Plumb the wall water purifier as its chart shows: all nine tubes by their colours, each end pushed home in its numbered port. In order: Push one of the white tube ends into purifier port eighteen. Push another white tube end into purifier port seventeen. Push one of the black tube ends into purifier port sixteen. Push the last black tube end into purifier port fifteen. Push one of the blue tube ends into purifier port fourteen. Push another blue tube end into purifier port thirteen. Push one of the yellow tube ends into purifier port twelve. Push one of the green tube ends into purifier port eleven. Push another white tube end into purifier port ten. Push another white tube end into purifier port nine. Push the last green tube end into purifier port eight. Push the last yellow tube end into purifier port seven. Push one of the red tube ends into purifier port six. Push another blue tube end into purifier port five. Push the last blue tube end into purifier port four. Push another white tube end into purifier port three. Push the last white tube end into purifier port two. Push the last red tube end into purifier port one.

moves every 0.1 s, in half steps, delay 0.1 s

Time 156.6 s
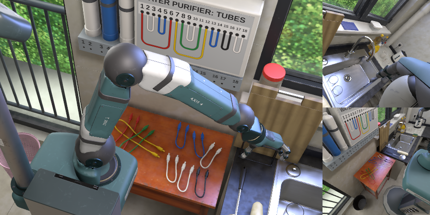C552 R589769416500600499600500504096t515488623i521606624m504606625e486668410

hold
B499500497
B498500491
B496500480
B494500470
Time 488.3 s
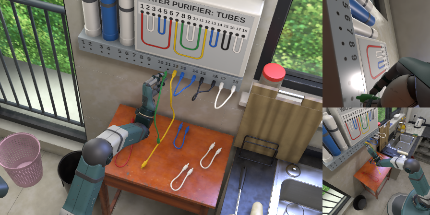C552 R516807532570476567460409509003t517533624i517558625m507545562e460790430

R502498507494506498500
R502498504496504499500
R500498503498502499500
hold
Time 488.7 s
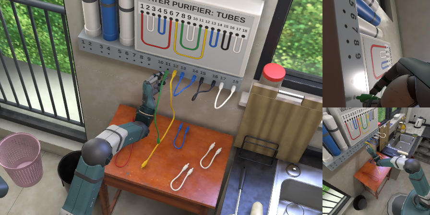C552 R517807533572477565459410514003t517533624i517558625m507545562e459790430

R500500500
hold
hold
hold
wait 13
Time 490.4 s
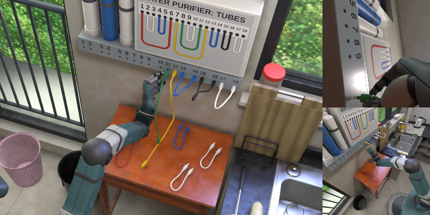C552 R517807533572477565459410514003t517533624i517558625m507545562e459790430

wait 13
R500500503499500502500
R501500506498498503500
R503500510
R504500511
R504502511
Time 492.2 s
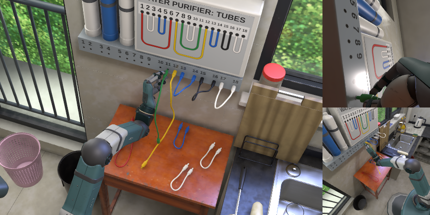C552 R517807534572479566460410515003t517533624i517558625m507545562e459790430

R503502510
Rt500513496i501490497m500500501
R501502506500500500500t500515495i501487496
Rt501517494i502485494
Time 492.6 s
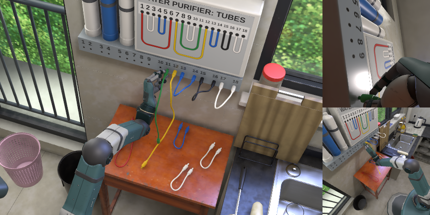C552 R518807536572478566460410515003t516534624i516558625m507545562e460791431

R502500504t502519493i503482493
Rt503524490i504477489
R504502508502498501500t504533484i506469483
R506502512500496503500t505533483i506468482
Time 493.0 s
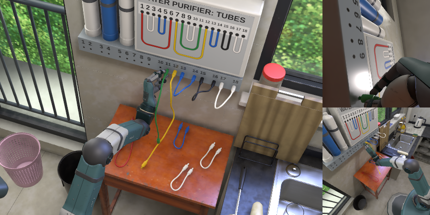C552 R518807536572478566459410514002t515535624i517558625m507545563e460791431

R506506515t505533483i504467482
R506506515
R508508519
R508508519
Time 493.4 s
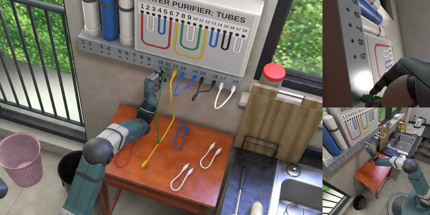C552 R518807537571478567460409513001t513536623i516558625m507545563e460792432

R511510518
R511510518
hold
Rt508531485
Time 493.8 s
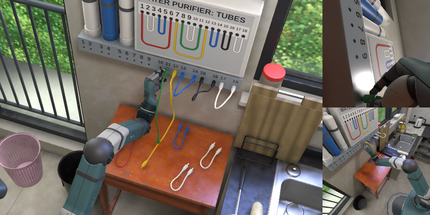C552 R518808538571478567460409513000t511537623i516559625m507545563e461793433

hold
hold
R506506502499498502500
R505506494499498504500t505524490i504473487
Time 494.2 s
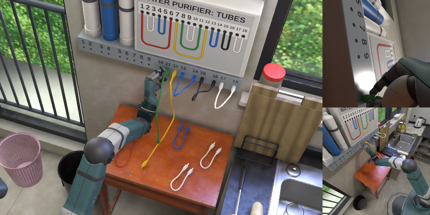C552 R518808539571478567460409512000t512537623i516558626m507545563e461793434

R505506494t501509497i501490497
R504504495499500502500t499499500i500501500
Rt499497500i499503500
Rt499495499i500504499
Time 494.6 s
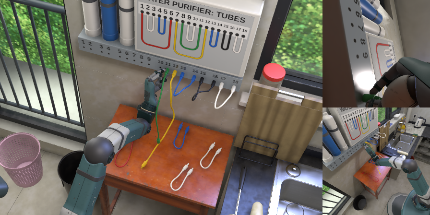C552 R518808538570479568461409512002t513536623i516560626m507545563e461792433

Rt501492500i499505499m500498503
Rt502494501i499505499m500499503
Rm499499509
R498500499t502498501i500501500m500499507
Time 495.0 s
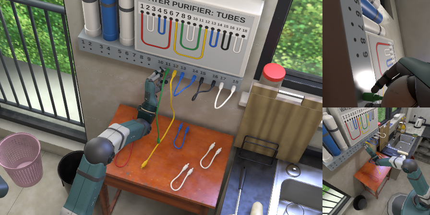C552 R519809538571479568461409512011t513529623i516566625m507544565e461792433

R490502490502498501500m500499504
R480506480502496501500t501498500m500500502
R468512463500496503500m500500502
R464520448497494508500t500501500i499500500m500501503
